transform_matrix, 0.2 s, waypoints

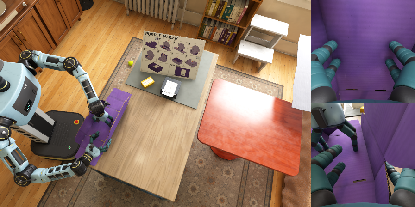R 552 -157 858, 37 88 -29, 91 -40 -6, 72, tips 18 -42 131, 19 46 131, -19 46 131, -19 -43 131. L 518 -26 801, 0 0 -100, 97 -25 1, 86, tips 18 51 131, 19 -51 131, -19 -51 131, -19 52 131. Base. Camera 843 -471 2094, 0 43 -90, 99 10 5
right matrix: 0.175 0.913 0.368 0.552 0.243 -0.402 0.883 -0.157 0.954 -0.065 -0.293 0.858; gripper: 0.072; thumb: 0.018 -0.042 0.131; index: 0.019 0.046 0.131; middle: -0.019 0.046 0.131; ring: -0.019 -0.043 0.131
left matrix: 0.245 0.969 0.005 0.518 0.969 -0.245 -0.001 -0.026 0.000 0.005 -1.000 0.801; gripper: 0.086; thumb: 0.018 0.051 0.131; index: 0.019 -0.051 0.131; middle: -0.019 -0.051 0.131; ring: -0.019 0.052 0.131
base: 0.000 0.000 0.000

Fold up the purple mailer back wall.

right matrix: -0.032 0.930 0.366 0.545 0.371 -0.329 0.868 -0.152 0.928 0.164 -0.334 0.844; gripper: 0.069; thumb: 0.018 -0.043 0.131; index: 0.019 0.043 0.131; middle: -0.019 0.044 0.131; ring: -0.019 -0.042 0.131
left matrix: 0.243 0.970 0.003 0.518 0.970 -0.243 -0.001 -0.026 -0.001 0.003 -1.000 0.792; gripper: 0.082; thumb: 0.018 0.047 0.132; middle: -0.019 -0.049 0.132; ring: -0.019 0.048 0.132
